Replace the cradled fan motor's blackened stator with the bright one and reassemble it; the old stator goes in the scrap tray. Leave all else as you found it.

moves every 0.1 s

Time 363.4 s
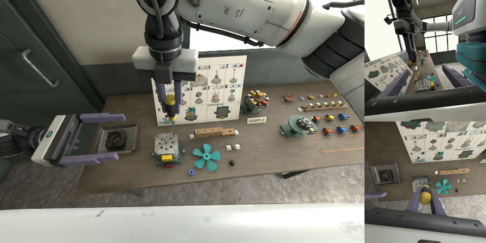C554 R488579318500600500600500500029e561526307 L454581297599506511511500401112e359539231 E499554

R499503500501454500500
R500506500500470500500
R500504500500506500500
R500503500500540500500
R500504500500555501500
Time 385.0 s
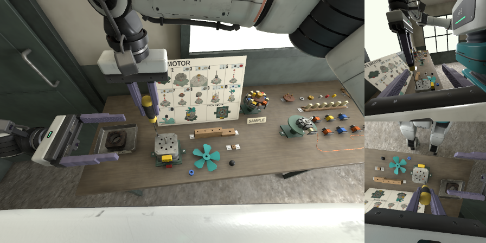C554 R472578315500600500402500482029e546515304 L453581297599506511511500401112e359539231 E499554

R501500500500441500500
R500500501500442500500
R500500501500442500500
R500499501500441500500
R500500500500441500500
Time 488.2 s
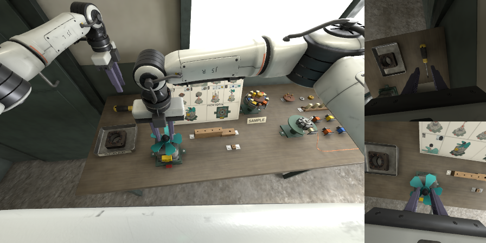C554 R481606309500600500600500509034e556530307 L425602372500600500492500600038e408540299 E499554

R501494500
R501482500
R506472498500500500508
R517467494
R528467490500500500520
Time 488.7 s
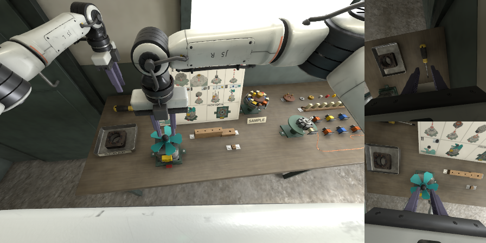C554 R483597309500600500600500509034e560525306 L425602372500600500492500600038e408540299 E499554

R537474486
R542479485499500499514
R542481486e540487489
R536484487500500499505
R527488490
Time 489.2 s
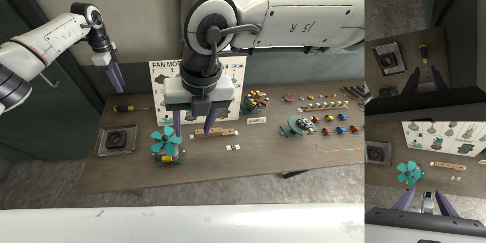C554 R503584301499600500600501509070e581518301 L425602372500600500492500600038e408540299 E499554

R516493494
R507497497
hold
R500500500499500500500
hold
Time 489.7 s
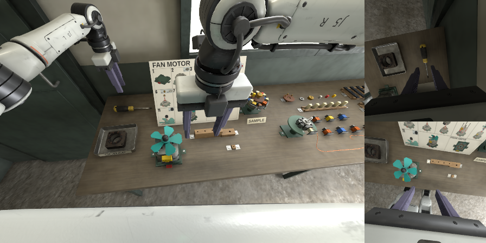C554 R510581299500600500600500510070e585518300 L425602372500600500492500600038e408540299 E499554

hold
hold
hold
hold
hold
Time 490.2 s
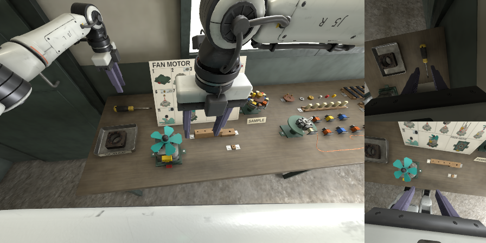C554 R510581299500600500600500510070e585518300 L425602372500600500492500600038e408540299 E499554

hold
hold
hold
hold
hold
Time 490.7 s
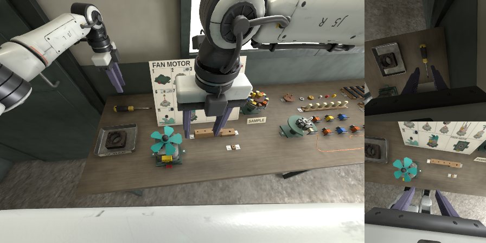C554 R510581299500600500600500510070e585518300 L425602372500600500492500600038e408540299 E499554

done
